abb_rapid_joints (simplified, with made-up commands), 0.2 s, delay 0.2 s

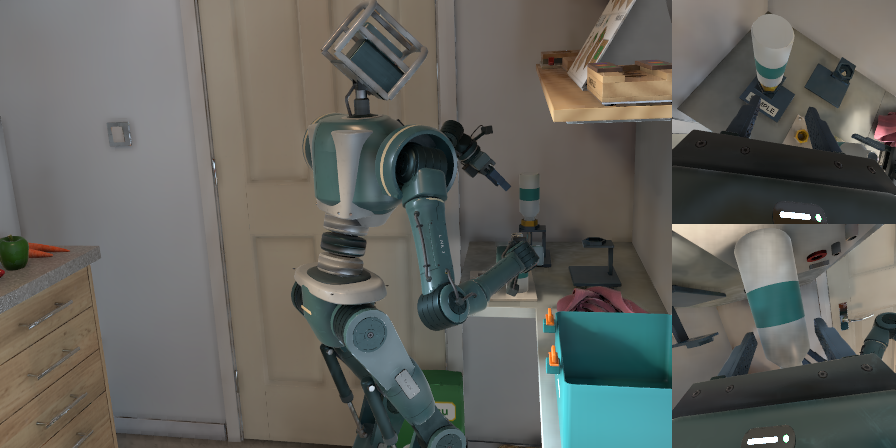R joints -16 31 -7 122 -99 41 -55, 394 -120 104, 56 79 -26, -82 58 1, 79. L joints 55 28 -50 123 -145 98 48, 491 73 248, 66 -20 -73, -28 -96 0, 62. Torso joints 416. Base. Camera -775 -1600 675, 40 89 -24, 90 -42 -6
T_ROB_R: MoveAbsJ [-15.7,30.6,-7.1,122.0,-98.7,41.1,-55.4], v10, fine, tool0;
T_ROB_R: g_MoveTo 78.8;
T_ROB_L: MoveAbsJ [54.7,27.7,-49.7,123.3,-145.5,97.8,48.5], v10, fine, tool0;
T_ROB_L: g_MoveTo 61.7;
Set_torso [415.6];
Set_base [0.0,0.0,0.0];

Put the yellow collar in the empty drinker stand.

T_ROB_R: MoveAbsJ [-15.0,30.0,-7.8,121.5,-99.5,41.0,-55.1], v20, fine, tool0;
Set_base [-0.1,0.0,0.0];
